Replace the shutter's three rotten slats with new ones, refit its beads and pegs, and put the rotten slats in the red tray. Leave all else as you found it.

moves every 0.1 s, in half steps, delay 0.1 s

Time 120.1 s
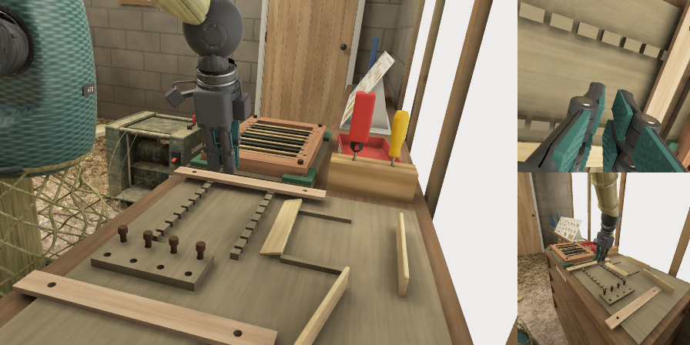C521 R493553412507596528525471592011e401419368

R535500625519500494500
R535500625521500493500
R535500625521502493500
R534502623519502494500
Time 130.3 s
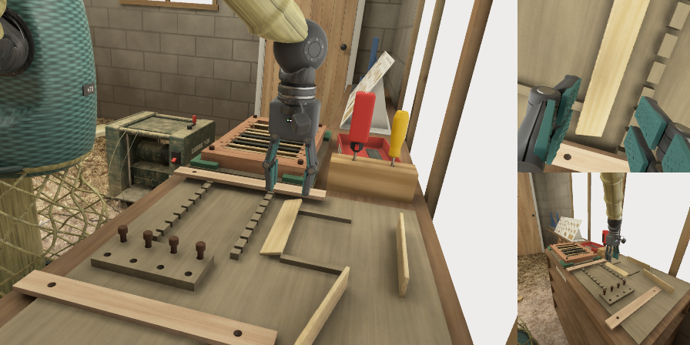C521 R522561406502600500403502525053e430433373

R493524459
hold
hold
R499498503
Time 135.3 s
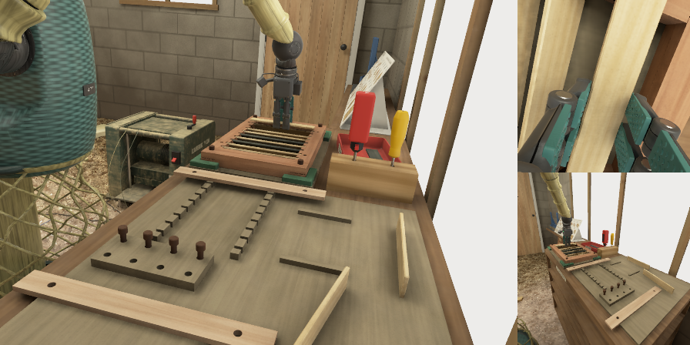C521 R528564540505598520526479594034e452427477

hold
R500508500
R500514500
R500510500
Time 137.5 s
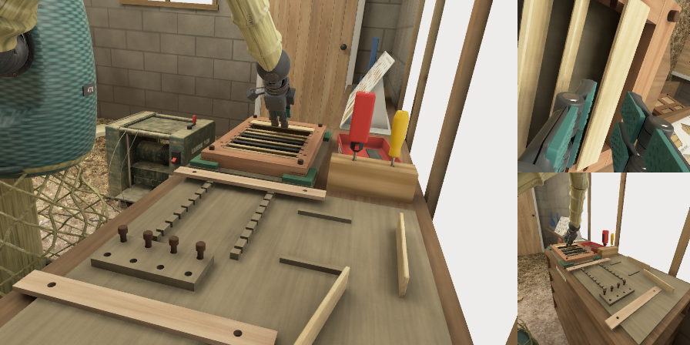C521 R525560529519571567519430569026e462440416

hold
hold
hold
R498500501
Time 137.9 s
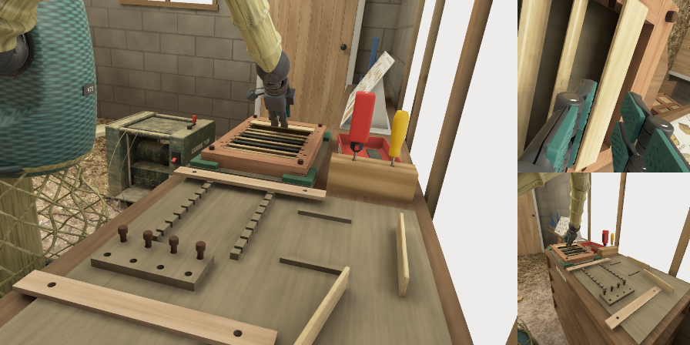C521 R525560530519571568519430568026e462441415

hold
R499502498
hold
R500500500
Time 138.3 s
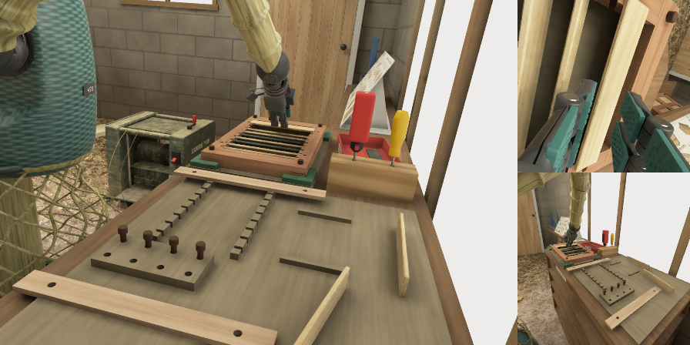C521 R525560529519571568519430568026e462441415

hold
R502504506
R502514514
R503520523
R506522524
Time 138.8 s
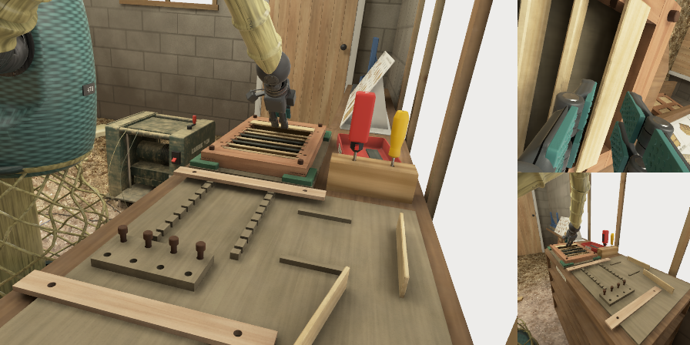C521 R525561531519571568519430568026e463442416

R504520520
R503516516
R505514515
R505514515
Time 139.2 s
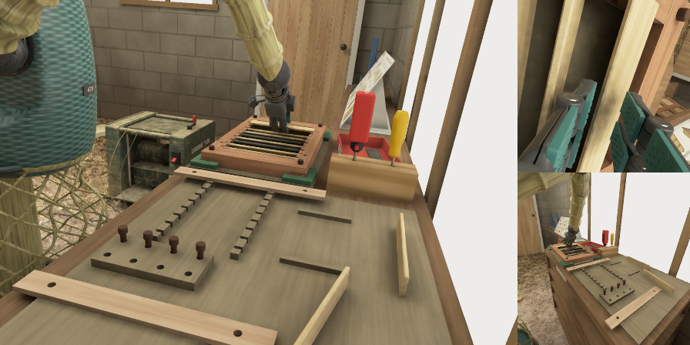C521 R526566535518571568519430569026e467445419

R503510512
R500504504
hold
hold
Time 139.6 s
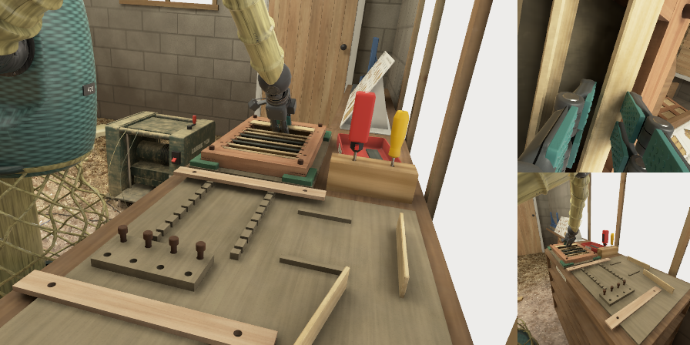C521 R527568537519571568519430569026e468447421

R501496502
R502490504
R501484506
R501482508
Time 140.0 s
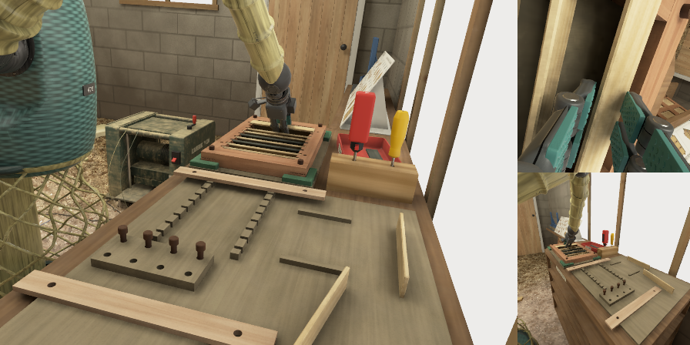C521 R527567538519571568519430568026e468447422

R503482507
R503484507
R501484506
R501484506
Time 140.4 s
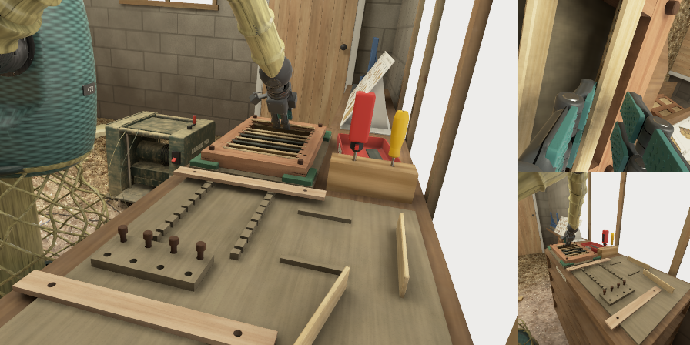C521 R527563539519571568519430568026e467444423

R500488504502498499486
R500496500
R499504494500500500500
R498506494
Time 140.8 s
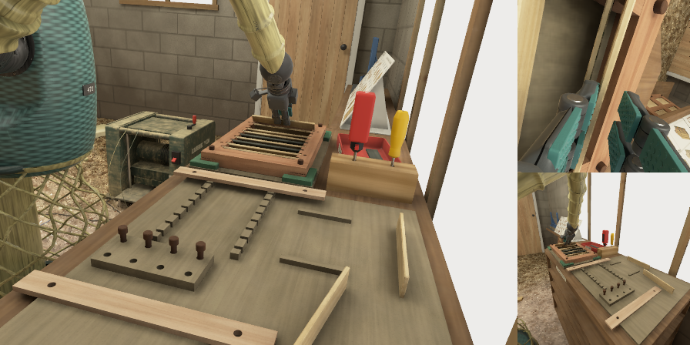C521 R527561540518571568518429568014e466443423

R497504497
hold
hold
R501500502500500500488
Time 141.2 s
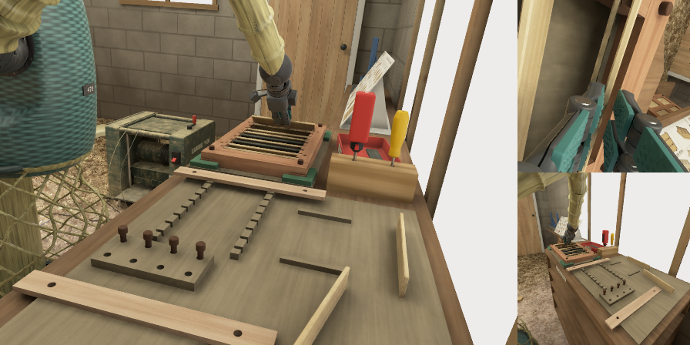C521 R527562539518571568519429568012e466443423

hold
hold
hold
hold
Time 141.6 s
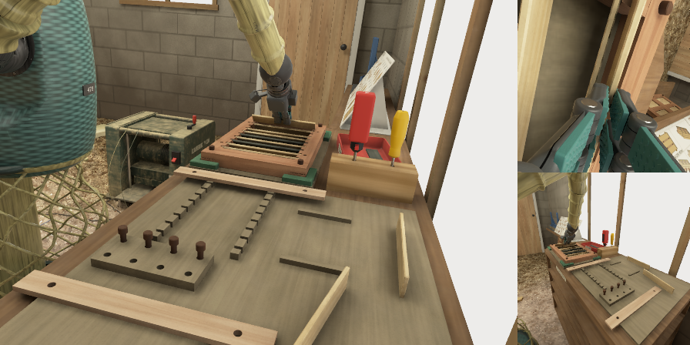C521 R527562539518571568519429568005e466443423

hold
hold
hold
R498500501
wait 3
R501484502
R497468499
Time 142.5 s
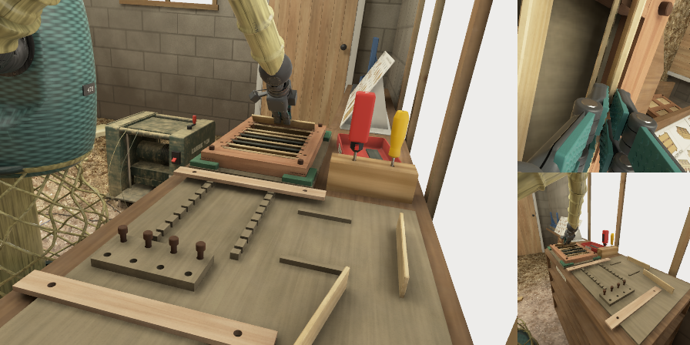C521 R527562539518571568519429568005e466443423

R479456481
R459454461
R440472441
R427496433
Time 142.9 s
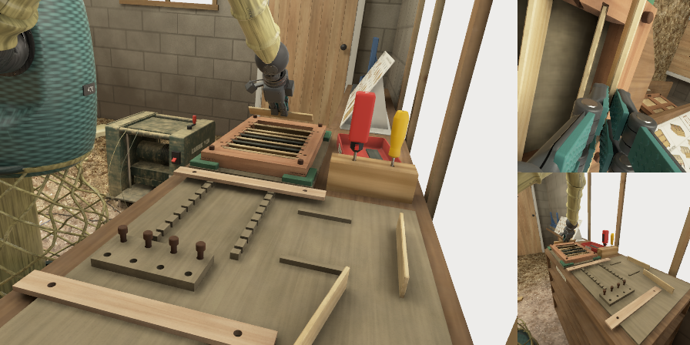C521 R523554535519571568519429568005e460436419

R436516449
R453524468498500501500
R475518487
hold
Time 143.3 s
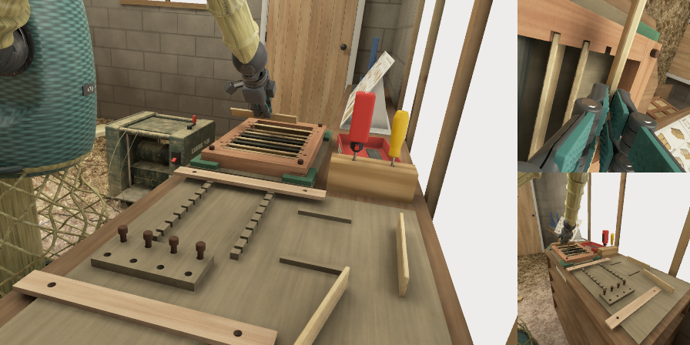C521 R510555524519571568519429568005e454435406

hold
hold
R535506496501498502500
R567514495502496504500
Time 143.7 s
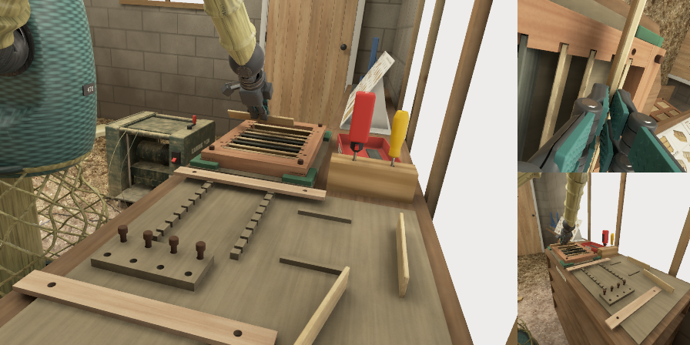C521 R509556523519571568519430569005e454435406

R570520500502496504500
R551522506501498502500
R526516510
R510510509
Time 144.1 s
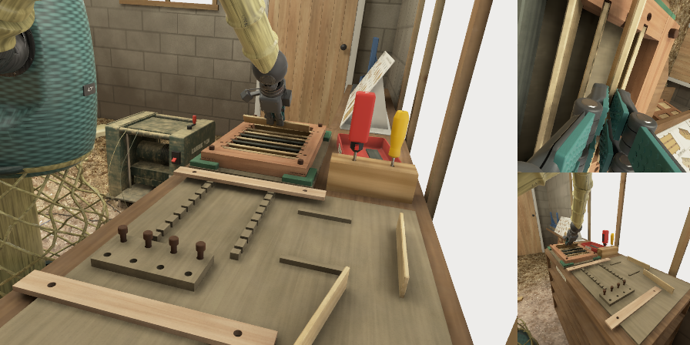C521 R522560523515571569519430569005e460441409

R503508507
R501506508
R504504505
R505502502
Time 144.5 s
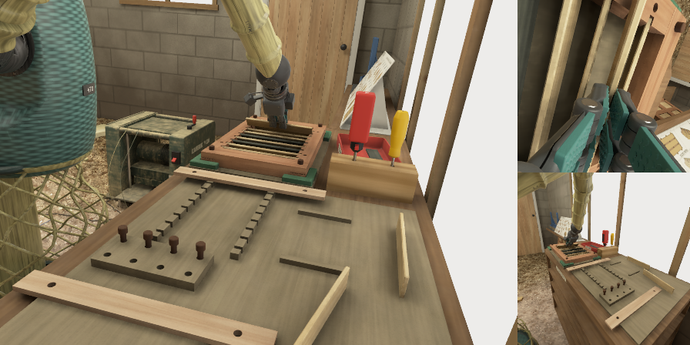C521 R523562525515571569519430568005e462443410

R503502503499502498500
R502504506498504496500
R501506506498504494500
R501506506498504496500
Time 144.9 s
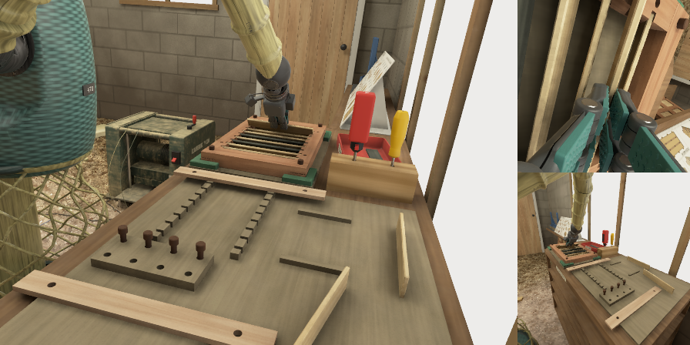C521 R524563526517571568519430569005e463443411

R501508508
R501508508
R501506506
hold
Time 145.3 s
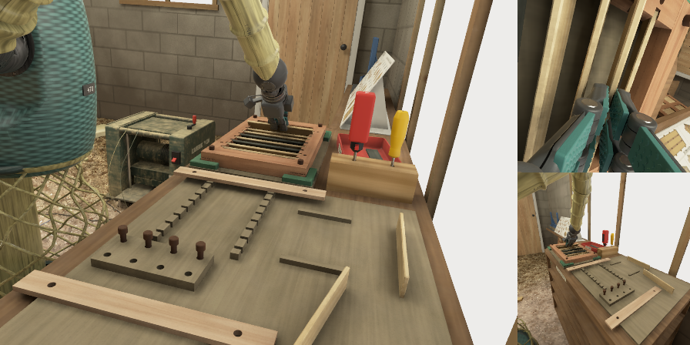C521 R524564528520571567519430569005e464444413

hold
R502510510
R504518520
R506524524
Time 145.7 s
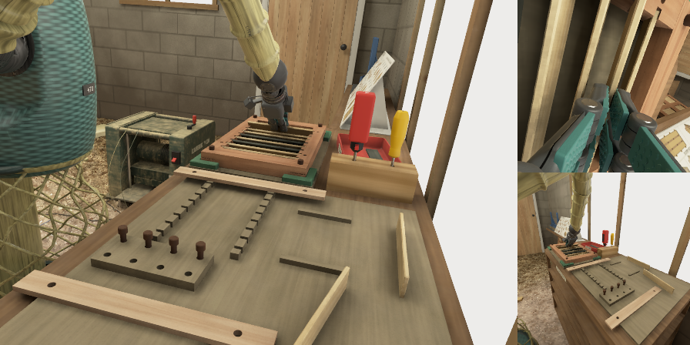C521 R524565528520571567519430569005e464445413

R504522520
R503512512
hold
hold
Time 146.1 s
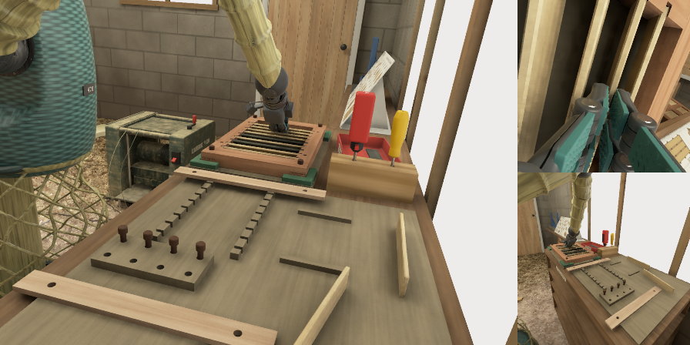C521 R525569532519571568519430569005e468448417

R500500500499500498510
R500500500499500498505
hold
R499504498
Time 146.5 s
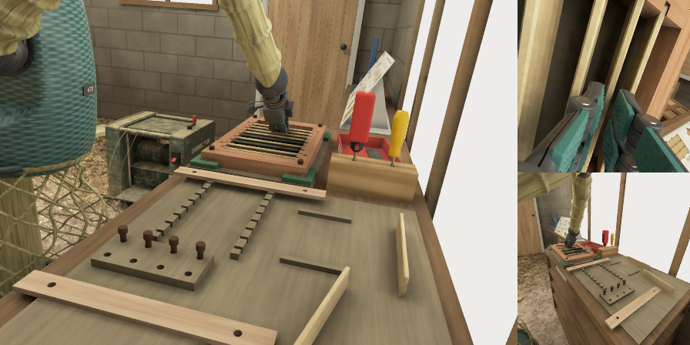C521 R525569533519571568519430569015e467448417

hold
R500500500
hold
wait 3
R496486486
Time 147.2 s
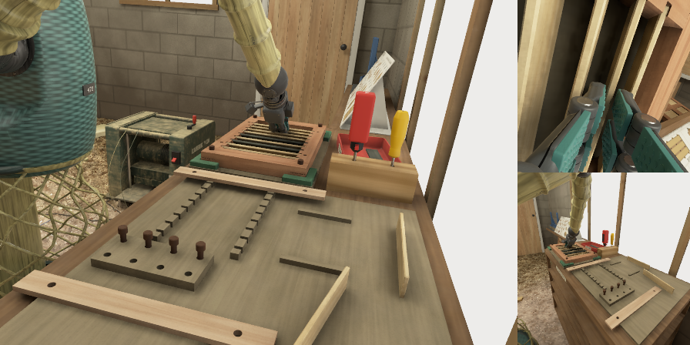C521 R525569533520571567519430569011e468448417

R492472473
R490466467
R489466465
R486464447
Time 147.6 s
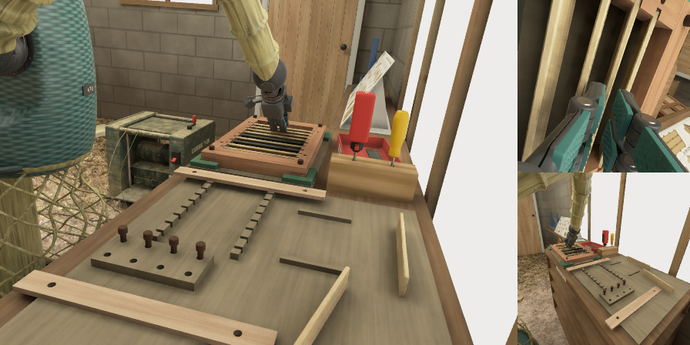C521 R524564527520571567519430569011e464444413

R478462424
R474478405501500502500
R471498399501498502500
R480516419501498502500
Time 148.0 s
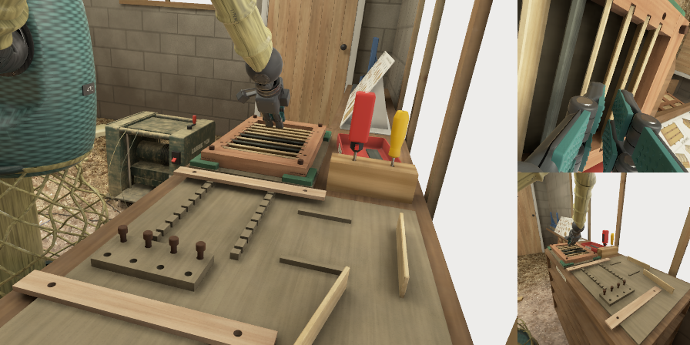C521 R519558509520571568519430568011e454438400

R485524445
R491518475
R498506494
hold
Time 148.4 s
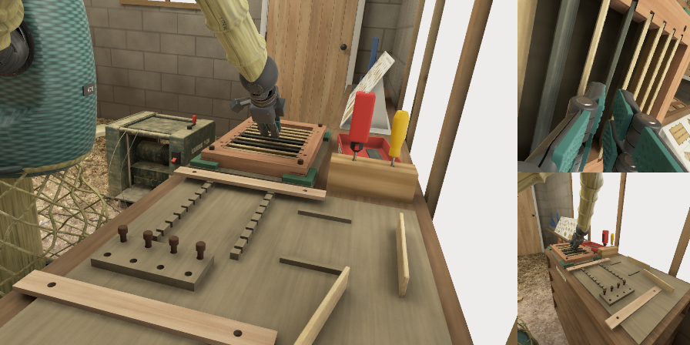C521 R516561499519571568519429568011e450441388

hold
R504510509
R507520521
R508526527
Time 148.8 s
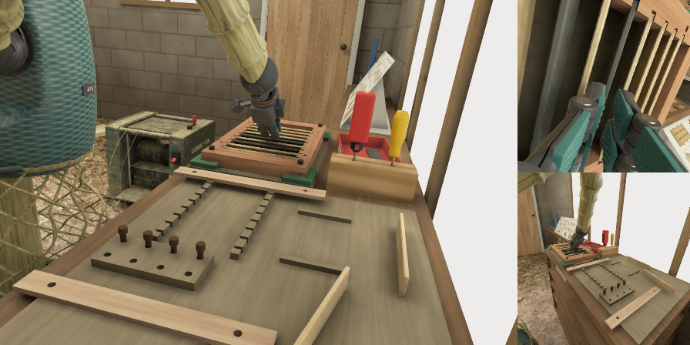C521 R517563501519571568519430568011e451442389

R506524524
R504520518
R505514515
R502514514
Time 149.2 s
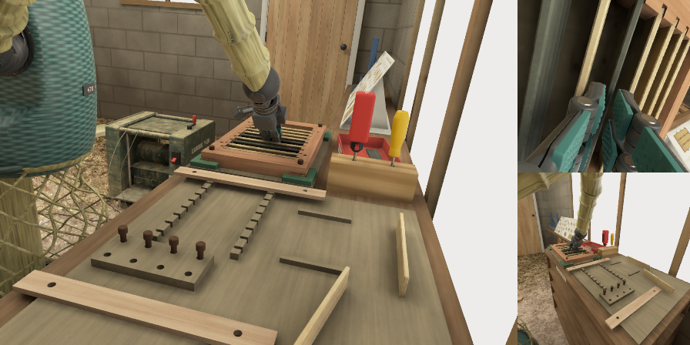C521 R518567505519571568519430568011e456446392

R502514514
hold
R501504502
R502502499500500500490
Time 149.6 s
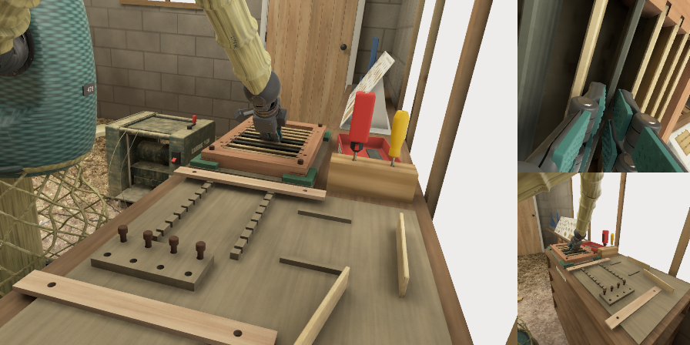C521 R518569508518571568519430569010e458448394

hold
hold
hold
hold
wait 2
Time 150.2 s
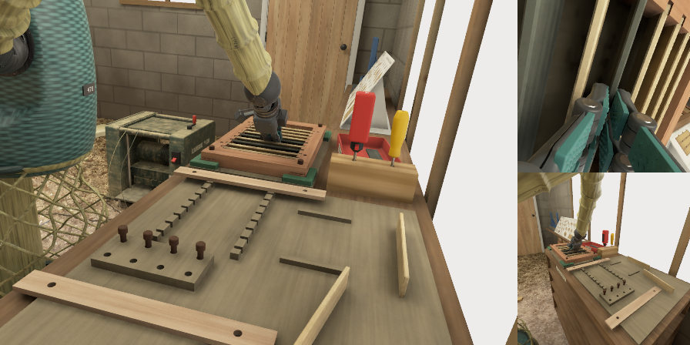C521 R519570508518571568519430568005e458448394

Re500508491
Re500514485
Re501516482
Re501516482
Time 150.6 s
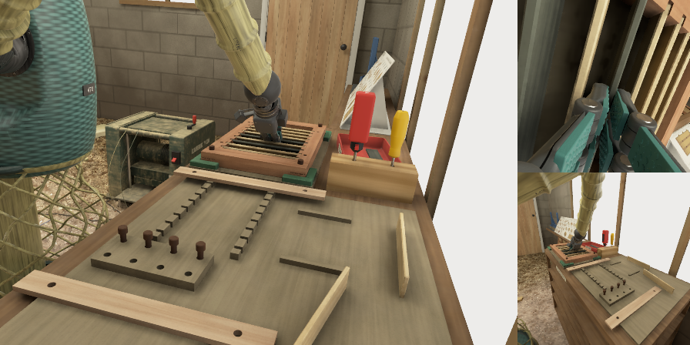C521 R519570508518571568519430568005e459449393

Re502518484
Re500516485
R500500500e500516485
Re501518482
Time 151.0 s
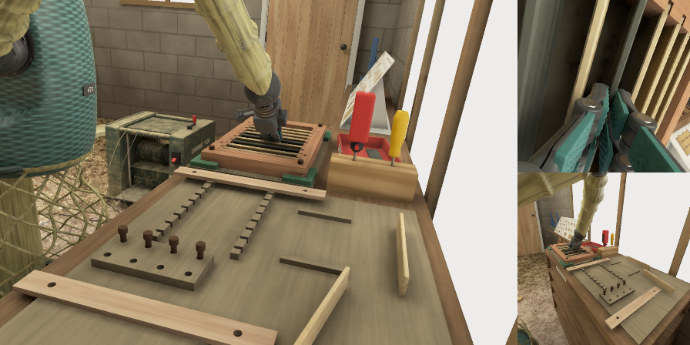C521 R519570508518571568519430568005e459454388

Re501518482
Re501518482
R498496494e495516478
R493480479e480502469
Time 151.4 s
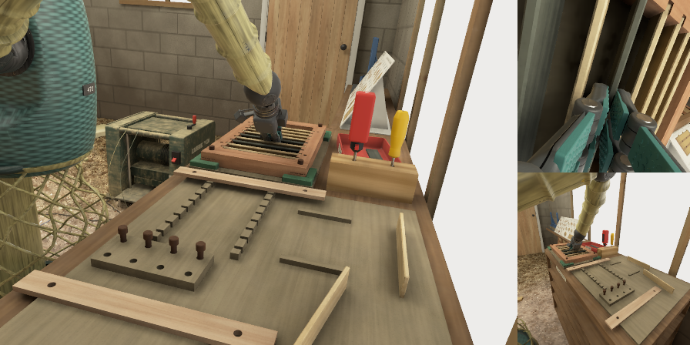C521 R519569508518571568519430568005e459456386

R489466465e466488462
R489458459e460484458
R490452463497498497500e458478464
R500436470491494489500e455454482
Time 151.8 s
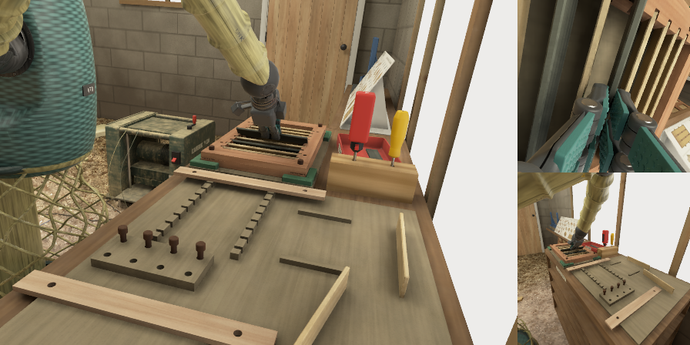C521 R517562500519571568519430568005e453455378

R517420479483486477500e458432509
R551416491474478465500e473422542
R583430501464470457500e494426570
R605454511457464451500
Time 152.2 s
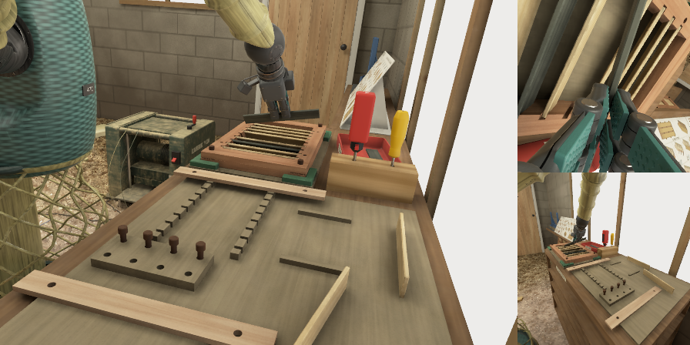C521 R524546496525576560495439579005e445443379

R614474520452462449500
R615482524448460451500
R613482525442458453500
R613484523440456458500e535480625
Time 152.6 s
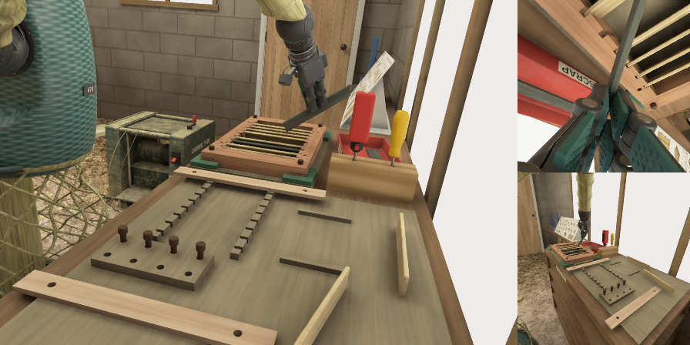C521 R548540500539583541454479586005e450433401

R610488522439456461500e538496617
R610504522437456466500
R604526522434456470500
R582564519435456476500
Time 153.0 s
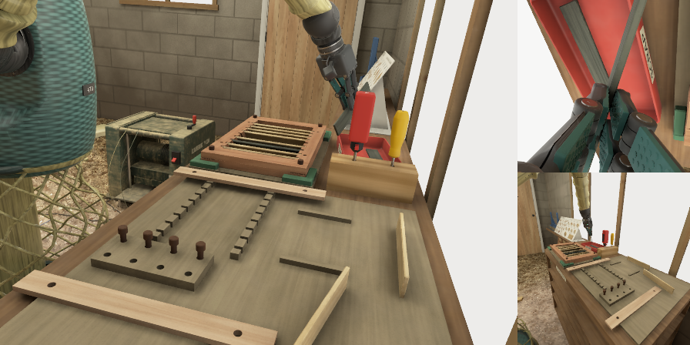C521 R572539504551584518429530564005e459432425

R558594514437460481500e540542627
R536604508443466485500e533542621
R518600505454472489500e525540607
R506586504469482494500e523540568
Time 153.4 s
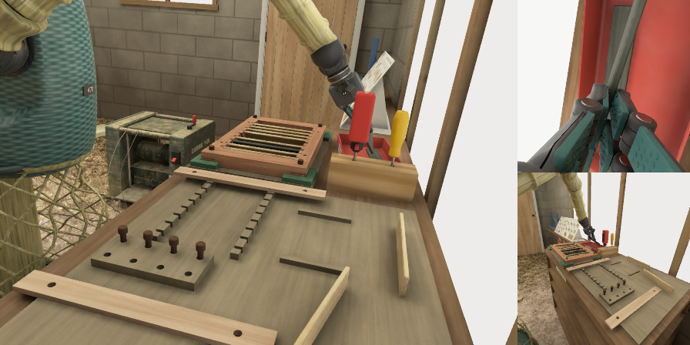C521 R584558506559581497422558523005e467441450

R501566502481490497500e520536537
R500538500e512522517
Re502508506
hold
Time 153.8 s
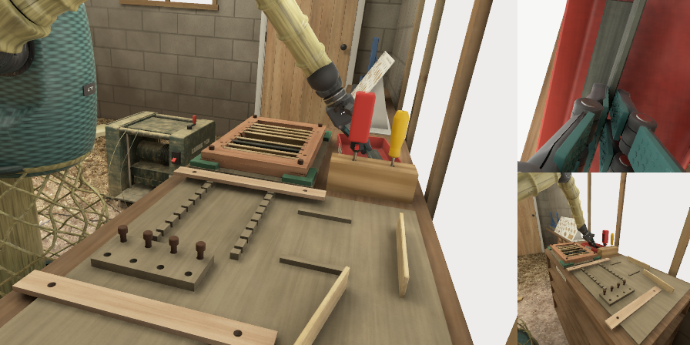C521 R584570506561579492422562510005e471448460

hold
R500510500
R499518503
R499514503
